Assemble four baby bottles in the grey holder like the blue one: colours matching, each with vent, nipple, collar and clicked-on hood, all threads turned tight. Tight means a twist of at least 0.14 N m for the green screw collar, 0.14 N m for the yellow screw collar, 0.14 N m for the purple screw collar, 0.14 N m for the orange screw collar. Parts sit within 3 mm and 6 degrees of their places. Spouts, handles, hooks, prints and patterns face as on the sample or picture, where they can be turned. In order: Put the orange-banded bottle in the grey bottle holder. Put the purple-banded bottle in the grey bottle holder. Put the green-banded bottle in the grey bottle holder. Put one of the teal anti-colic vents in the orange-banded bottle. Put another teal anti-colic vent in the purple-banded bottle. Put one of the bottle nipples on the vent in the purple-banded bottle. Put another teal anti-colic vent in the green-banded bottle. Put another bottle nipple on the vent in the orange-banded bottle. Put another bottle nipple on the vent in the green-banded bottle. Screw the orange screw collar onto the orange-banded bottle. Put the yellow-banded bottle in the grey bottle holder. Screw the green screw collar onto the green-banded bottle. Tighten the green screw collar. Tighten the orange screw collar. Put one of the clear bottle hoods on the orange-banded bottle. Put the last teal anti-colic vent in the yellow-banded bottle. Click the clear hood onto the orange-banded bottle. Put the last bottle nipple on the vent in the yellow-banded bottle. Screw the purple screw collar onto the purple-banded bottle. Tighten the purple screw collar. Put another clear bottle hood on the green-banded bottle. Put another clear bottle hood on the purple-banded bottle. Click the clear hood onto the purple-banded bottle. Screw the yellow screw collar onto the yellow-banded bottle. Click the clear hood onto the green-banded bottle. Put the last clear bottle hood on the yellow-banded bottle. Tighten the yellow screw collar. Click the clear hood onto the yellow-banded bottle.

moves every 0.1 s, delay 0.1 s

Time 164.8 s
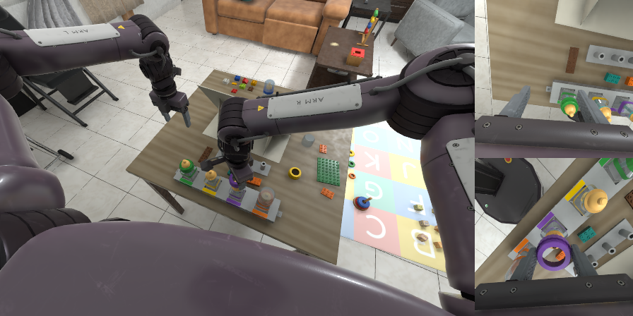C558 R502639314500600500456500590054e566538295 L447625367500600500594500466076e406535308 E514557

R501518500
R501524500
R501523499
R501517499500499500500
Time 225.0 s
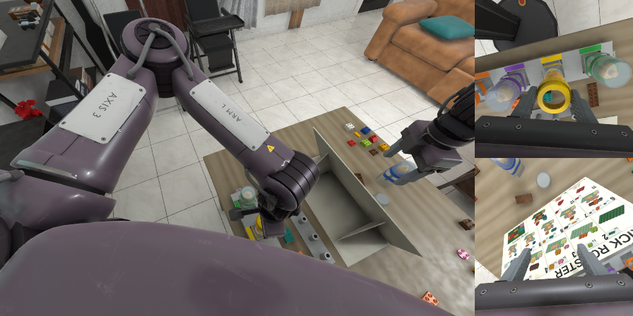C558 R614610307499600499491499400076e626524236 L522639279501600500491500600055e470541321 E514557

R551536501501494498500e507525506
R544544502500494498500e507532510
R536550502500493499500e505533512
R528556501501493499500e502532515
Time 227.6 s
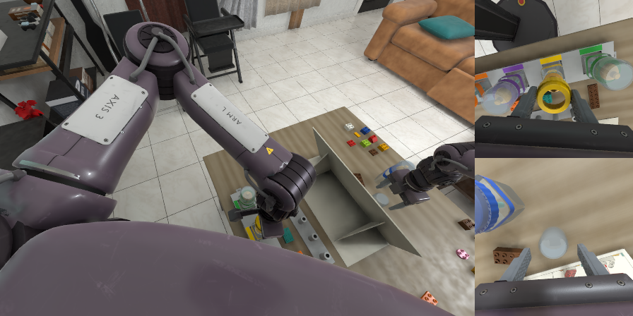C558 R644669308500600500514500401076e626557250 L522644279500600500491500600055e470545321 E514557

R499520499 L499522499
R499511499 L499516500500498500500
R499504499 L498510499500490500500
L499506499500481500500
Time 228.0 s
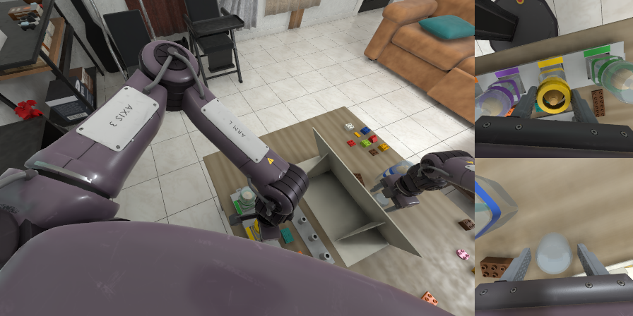C558 R644677308500600500514500401076e624561252 L522653279500600500487500599055e471550320 E514557

L499503499500473500500e497508502
R499498500500500500475 L499501500500472500500
R499499499 L499500499500483500500
hold
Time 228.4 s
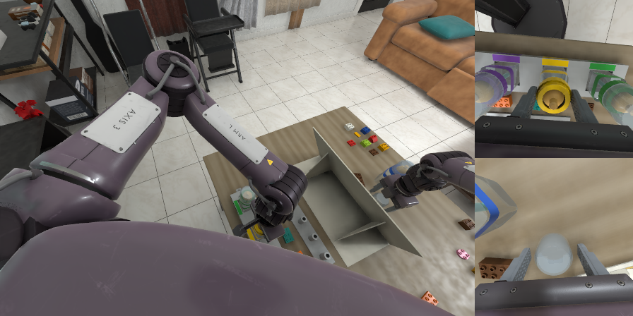C558 R644677308500600500514500401076e624561252 L522654279500600500452500588055e470553321 E514557

hold
hold
hold
hold
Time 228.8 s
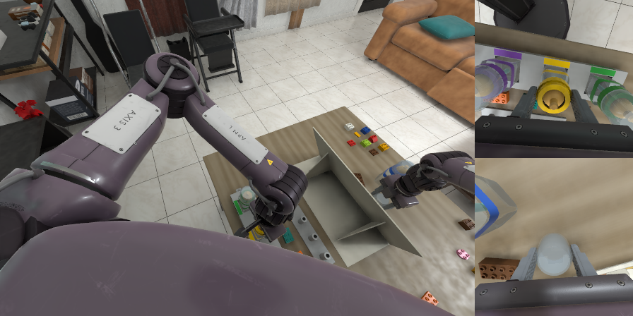C558 R644677308499600500514500401053e624561252 L522654279500600500451500587055e470553321 E514557

R499498499500500499497
hold
hold
hold
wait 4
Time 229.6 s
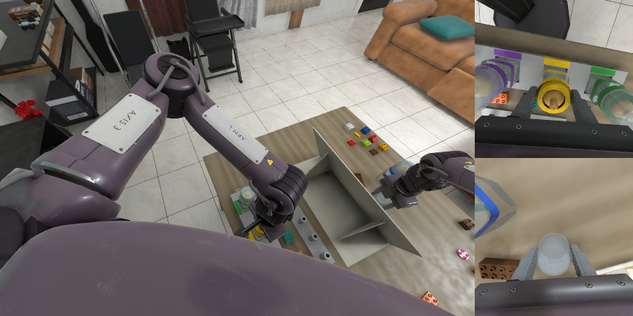C558 R644677308500600500514500401053e624561252 L522654279500600500451500587055e470553321 E514557

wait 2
R498489500500503500500 L499503499
R497476499500507500500 L499505499500502499500
R493458497500513500500 L499504499500514499500
R487446494500517500500e510476479 L498501499500529500500
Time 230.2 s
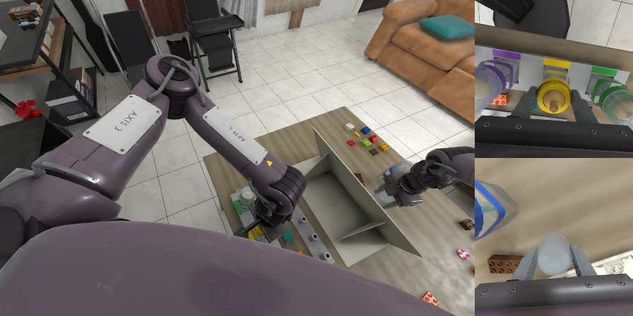C558 R643667308500600500503500400053e627556247 L522655279500600500459500591055e470554321 E514557

R475444490500519500500e509477474 L498501499500543500500e507486498
R463448488500520500500 L498501499500551500500
R457450493500520500500 L499501500500554500500
R457452502499520500500 L499501500500555500500e509483496
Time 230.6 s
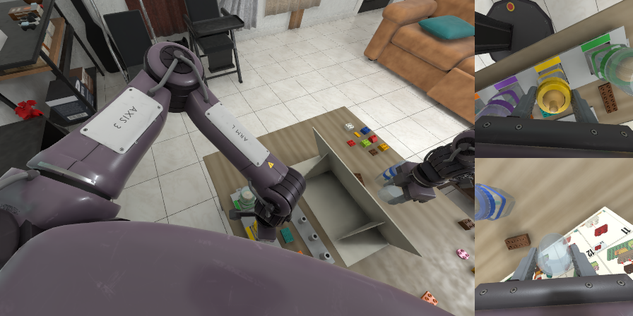C558 R629644305500600501473501404053e630548235 L522655280500600500529500596055e473548320 E514557

R465453519499520501500e494480520 L498501500500555500500
R474458534499519501500e488473536 L498501499500555500500
R482472540499517500500e485480541 L498501499500555501500
R487490537500514500500e484492540 L498501499500555501500
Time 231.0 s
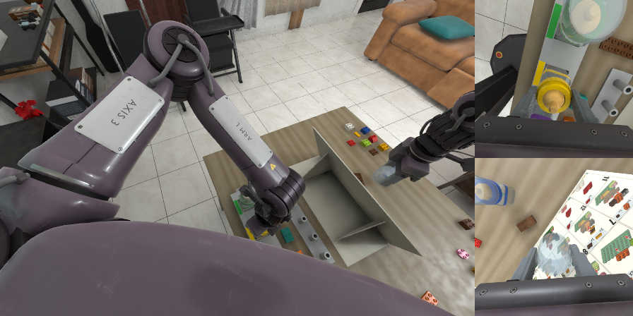C558 R618627317500600500447500415053e627539247 L522655280500600500590500543055e478539317 E514557

R492508522500509500500e489501526 L498501499501554500500e506492496
R496516508500504500500e494506514 L499501499501554500500e503499499
R498512501e498505507 L499501499500555501500e501502500
L498501499500555500500e501499499
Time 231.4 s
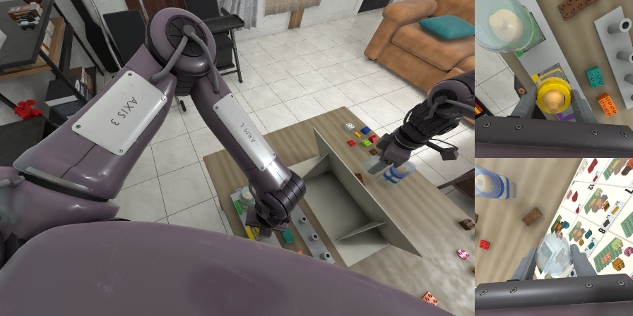C558 R616632323500600499440500420053e624540254 L522656279500600500593500462055e480537316 E514557

R499500499501500500500 L498501499500554500500e500500500
L498501499500554500500e499503501
L498501499500555500500e502501499
L498501499501555500500e501503500
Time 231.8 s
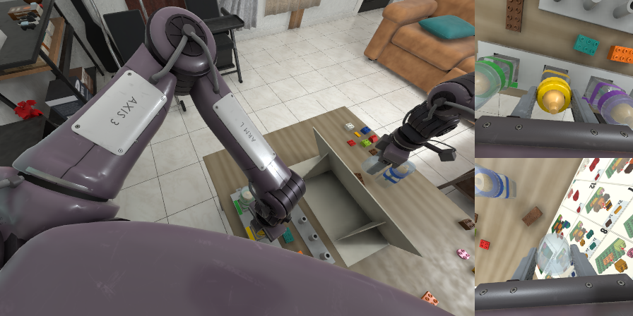C558 R616632324500600500440500420053e624540253 L522656279500600500535500406055e480536316 E514557

L498501499501554500500e501503500
L498501500500554500500e500503500
L499501500500555501500e500503501
L499501499501554500500e501502500
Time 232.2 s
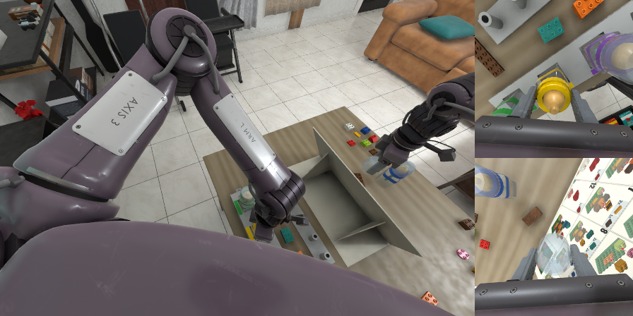C558 R616632324500600500440500420053e624541253 L522656279500600500454500411055e480537316 E514557

L498501499500554500500e499503501
L499501500500555500500e500502500
L499501500500555500500e499502501
L499501499500553500500
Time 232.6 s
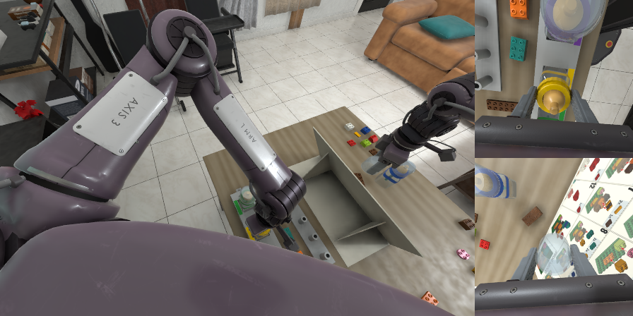C558 R616632324500600500440500420053e624540253 L522656279500600500403500474055e480537316 E514557

L499501499500546500500
L499501499500537500513
L499501499500521500500
hold
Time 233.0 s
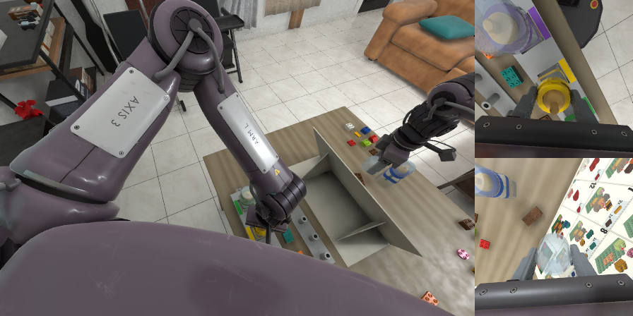C558 R616632324500600500440500420053e624540253 L522656279500600500404500527057e483533314 E514557

hold
hold
hold
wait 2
R499499498 L499499499
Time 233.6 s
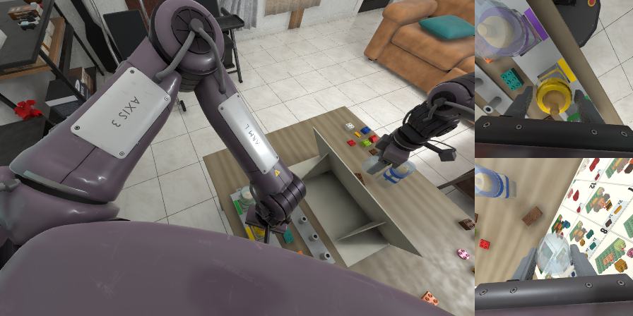C558 R616632324500600500440500420053e624540253 L522656279500600500404500527068e483533314 E514557

hold
hold
hold
L498499500500485499500
L498499500500469499500
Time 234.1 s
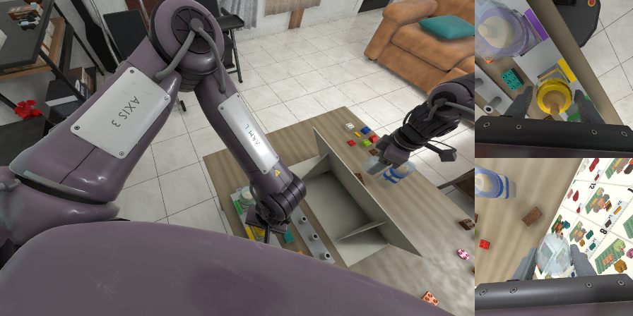C558 R616632323500600500440500420053e624540253 L522656279500600500403500525068e482534314 E514557

L499499500500457500500
L499499500500449500500
L499500499500445500500
L499500499501445500500
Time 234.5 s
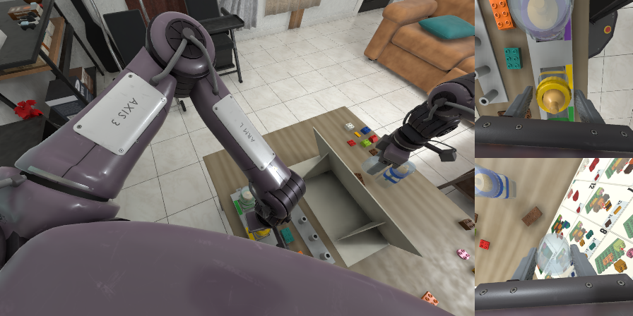C558 R616632323500600500440500420053e624540253 L522656279500600500410500457068e477541318 E514557

L499499499501445500500
L499499499500445500500
L498500499500445500500
L498500500500445500500
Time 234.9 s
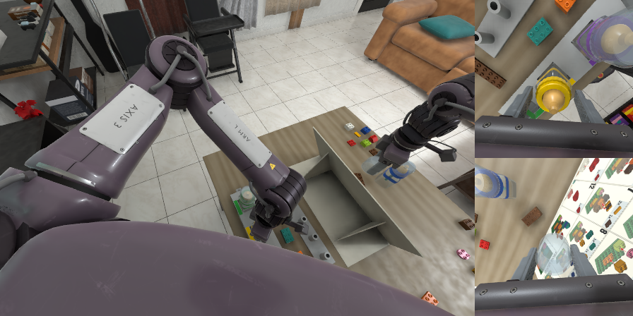C558 R616632323500600500440500420053e624540253 L522656279500600500472500404068e473550320 E514557

L499500500500445499500
L499500499501445500500
L499500498500445500500e496513500
L499499499500445500500
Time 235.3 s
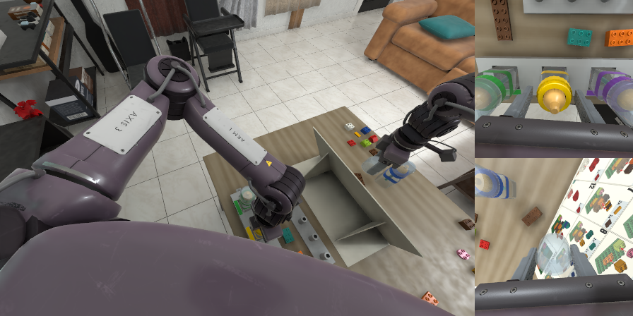C558 R616632323500600500440500420053e624540253 L522656279500600500552500415068e469557321 E514557

L498499499500445500500e498503500
L499500499501445500500e500502500
L499500499501446500500e502497500
L499499499500445500500e500500500
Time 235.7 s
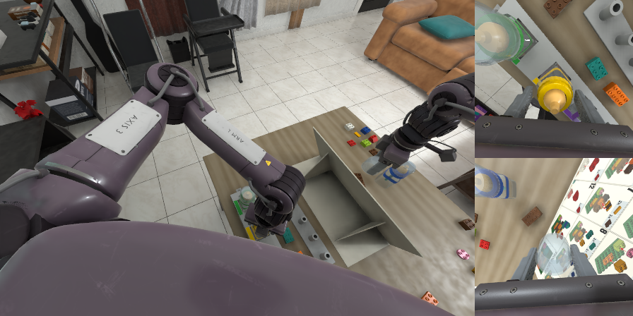C558 R616632323500600500440500420053e624540253 L522656279500600500598500482068e469558321 E514557

L499499499500445500500e501497500
L499500499500445500500e500500500
L499499499500445500500e500500500
L499500499500445500500e499499501
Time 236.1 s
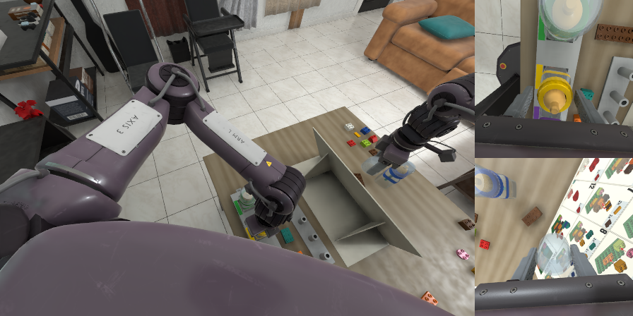C558 R616632323500600500440500420053e624541253 L522656279500600500579500561068e469558321 E514557

L499499499501445500500e502497500
L499499499501446500500e500498501
L499500499500453499500
L499500499500463499484e498503500
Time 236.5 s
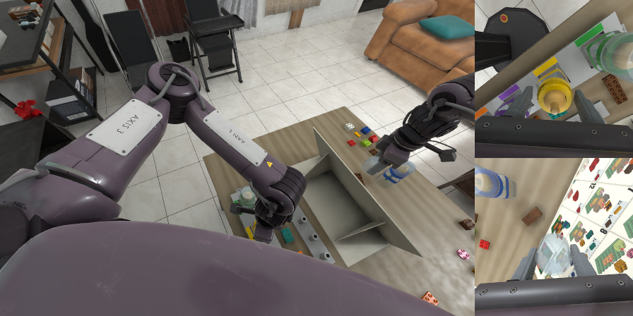C558 R616632323500600500440500420053e624540253 L522656279500600500510500600068e469558321 E514557

L499500500500479500500
hold
L499499499500499500500
hold
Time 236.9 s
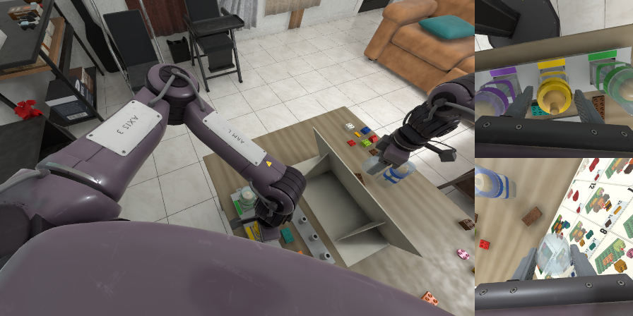C558 R616632323500600500440500420053e624540253 L522656279500600500483500599055e469558321 E514557

hold
hold
L499499499500500500495
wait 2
L499500499500516500500
L499500499500532500500e504490500
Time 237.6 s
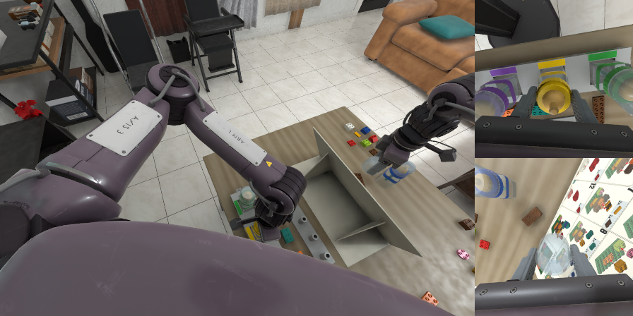C558 R616632323500600500440500420053e624540253 L522656279500600500493500600055e469558321 E514557

L499499499500543500500
L498499499500551500500e506483499
L499500499500554500500
L499500499500555500500
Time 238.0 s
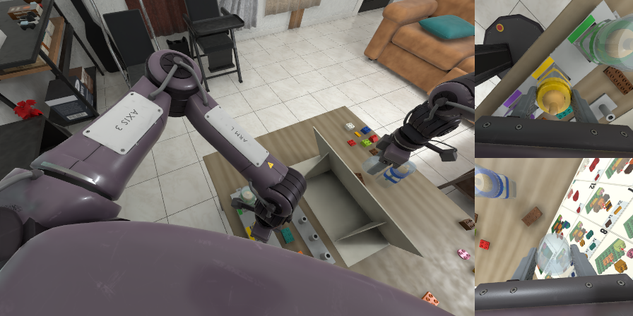C558 R616632323500600500440500420053e624540253 L522655279500600501561500579055e472550320 E514557

L499500499500555500500e510480496
L499500499500555500500
L499500499500555500500
L498499499500555500500
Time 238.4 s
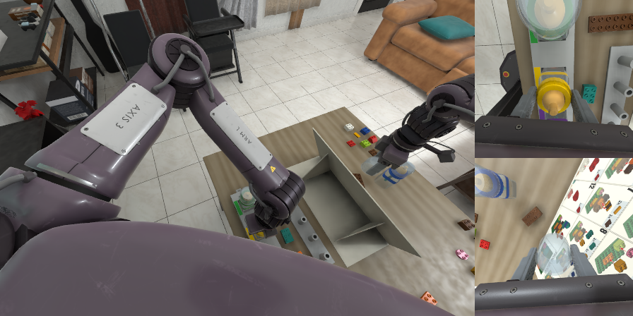C558 R616633323500600500440500420053e624541253 L522657279500600501600500507055e477544318 E514557

L498500499500555500500
L499500499500555501500e507489495
L499500499500555501500e505493496
L498499499500555500500e500496499
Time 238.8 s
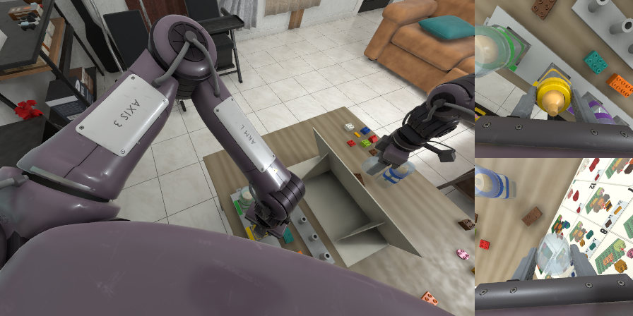C558 R616632323500600500440500420053e624540253 L522656279500600501572500431055e480538316 E514557

L498499499500555500500e501498499
L499500500500555501500e500502501
L499500500500555501500e501501500
L499500499500555500500e500500500
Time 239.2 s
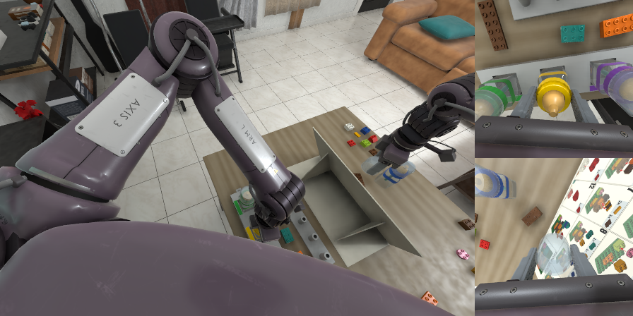C558 R616632323500600500440500420053e624541253 L522657279500600500497501400055e480538316 E514557

L499500499500555500500e497502502
L499499499500554500500e498501501
L499499499499547500500e498501501
L499499499500537501500e498502502
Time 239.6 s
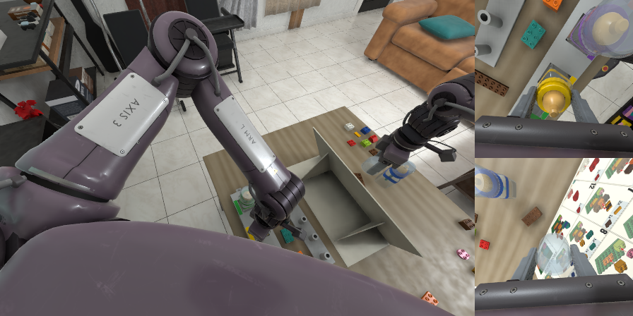C558 R616632323500600500440500420053e624540253 L522657279500600500428500431055e480538316 E514557

L499499499500522500500
L499500498500509500500
hold
hold
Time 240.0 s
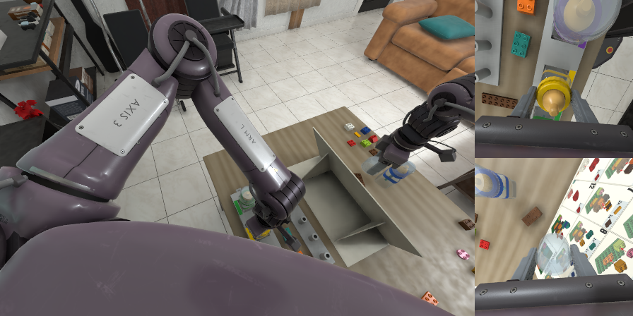C558 R616632323500600500440500420053e624540253 L522657279500600501416500445055e480538316 E514557

L499500499500502500517
hold
hold
hold
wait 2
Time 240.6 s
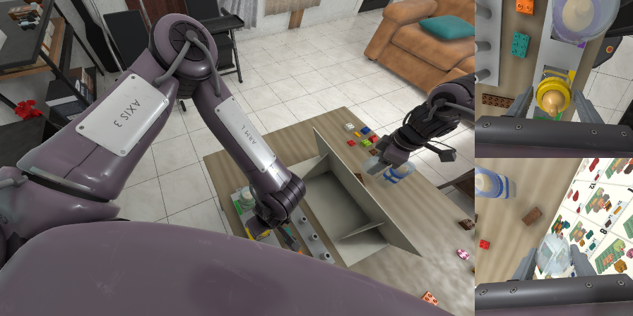C558 R616632323500600500440500420053e624540253 L522657279500600500416500446072e480538316 E514557

hold
hold
R498494499 L499494499500498500500
R498485499 L499485499500494500500
R497471498e497484500 L498471500500489500500
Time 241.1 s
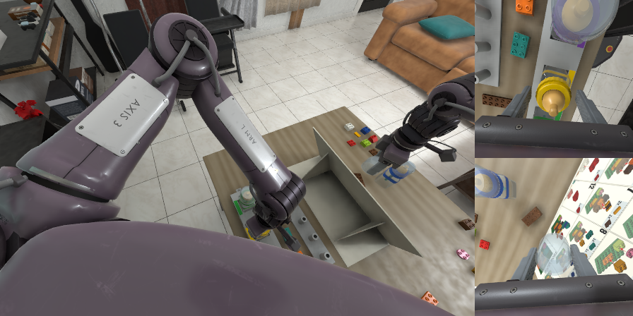C558 R616631323500600500440500420053e624540252 L522655279500600500417500445072e479537316 E514557

R494456497e495472498 L497457500500483500500
R488446494e493466496 L489455508500479500500
R481444491e490462494 L476465521500477500500
R471451487e489463492 L464477533500476500500
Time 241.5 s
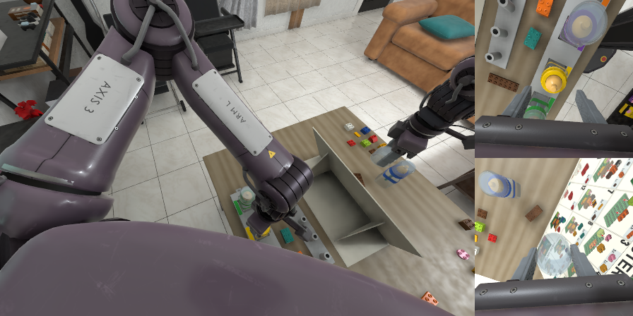C558 R612611322500600501440500420053e622525249 L519638282500600500435500424072e465527318 E514557

R460462482e490470491 L457487541500475500500
R453477477e494482492 L452493541500474500500
R448493475e494486496 L449495536500474500500
R447506474e494490501 L446495530500475500500
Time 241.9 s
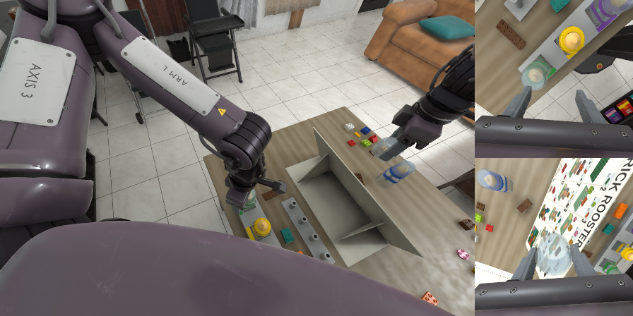C558 R596597314500600501440501420053e620515244 L500633299500600500468500405072e437524318 E514557

R447514474e495497508 L441495522500475500500
R448519475e495502514 L438496512501475500500e427517473
R449523476e493502520 L438496504501475501500e429523465
R451524477 L438498499500475501500
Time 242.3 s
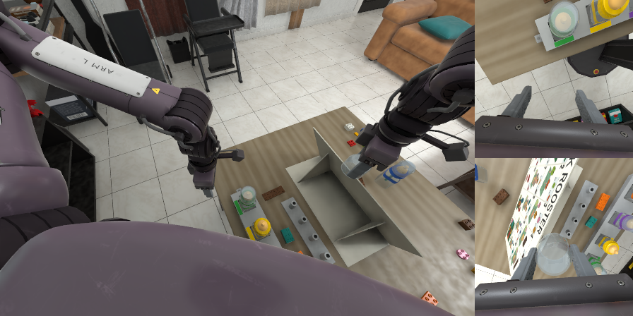C558 R573604303501600500440501420053e617514248 L475631308501600500507500400072e404530306 E514557

R451525477 L440502498500475501500
R451525476 L450508496500480501500
R451525476 L468513496500489501500
R452525477 L485512498500496501500e491516488
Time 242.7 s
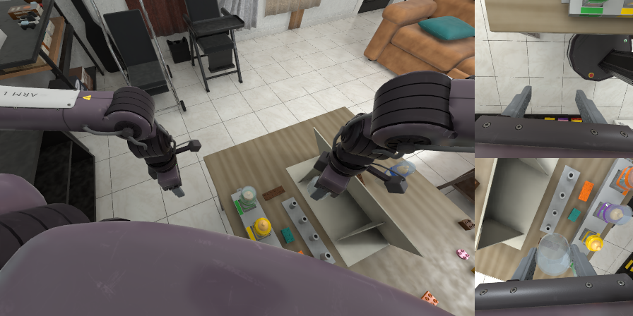C558 R552616293501600500440501420053e610516264 L452633307501600500538500408072e385542287 E514557

R452525477 L496506500
R454526477
R457529478
R466528482
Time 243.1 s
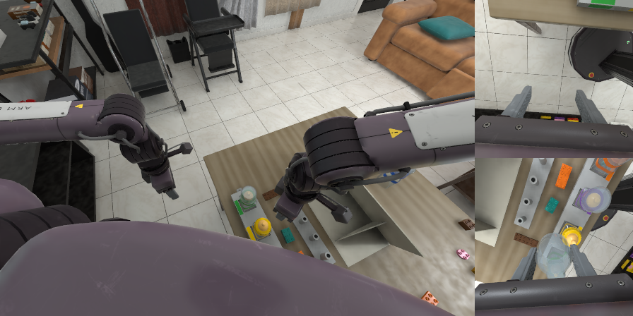C558 R530627283501600500440501420053e591522282 L450635307500600500540500408072e383544286 E514557

R480523489
R493516495
hold
R502501499 L501499499
